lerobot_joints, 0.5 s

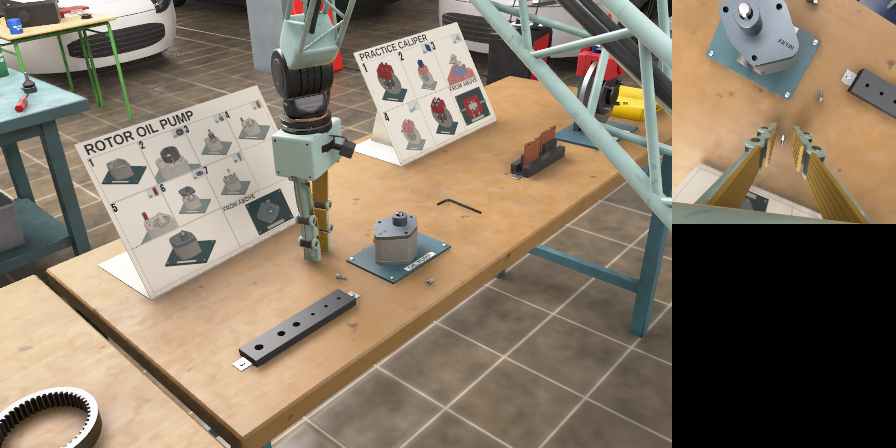R joints 19 58 82 0 40 -41, 894 -300 27, 0 0 -100, -37 93 0, 28. Torso joints 164. Base. Camera 60 378 644, 66 -58 -47, -68 -73 -6
{"j1.pos": 19.1, "j2.pos": 58.3, "j3.pos": 81.5, "j4.pos": 0.0, "j5.pos": 40.1, "j6.pos": -40.7, "grip.pos": 16, "t1.pos": 164.3, "forward.pos": 0.0, "left.pos": 0.0, "turn_left.pos": 0.0}

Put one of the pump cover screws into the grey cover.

{"j1.pos": 19.2, "j2.pos": 58.5, "j3.pos": 81.5, "j4.pos": 0.0, "j5.pos": 40.1, "j6.pos": -41.2, "grip.pos": 0, "t1.pos": 164.4, "forward.pos": 0.0, "left.pos": 0.1, "turn_left.pos": 0.0}
